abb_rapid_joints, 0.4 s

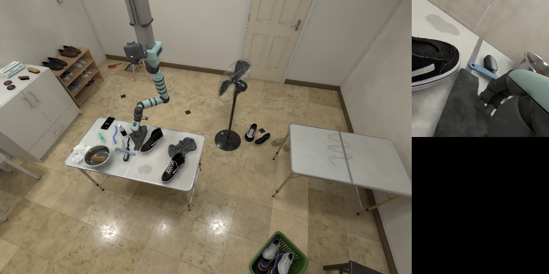R joints 43 -13 119 -53 -65 22, 337 -122 74, 0 0 -100, 99 -15 0, 47, tips 15 16 124, 23 78 125, 5 78 125, -11 40 66, -27 38 59. Torso joints 264. Base. Camera 1321 748 1563, -59 -12 -80, -22 98 1
MoveAbsJ [42.8,-13.1,119.2,-53.2,-64.8,21.9], vmax, fine, tool0;
g_MoveTo 46.9;
Set_thumb [15.0,16.0,124.1];
Set_index [23.3,77.8,125.0];
Set_middle [5.0,78.1,125.2];
Set_ring [-11.3,40.1,65.7];
Set_little [-27.1,37.6,59.4];
Set_torso [264.4];
Set_base [0.0,0.0,0.0];

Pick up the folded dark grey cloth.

MoveAbsJ [38.5,-16.2,112.0,-34.0,-57.9,5.5], vmax, fine, tool0;
g_MoveTo 46.6;
Set_thumb [15.1,15.9,124.1];
Set_index [23.4,78.3,125.5];
Set_middle [5.0,78.3,125.3];
Set_ring [-11.3,40.6,66.0];
Set_little [-27.0,37.4,60.0];
Set_base [-0.1,-0.2,0.0];
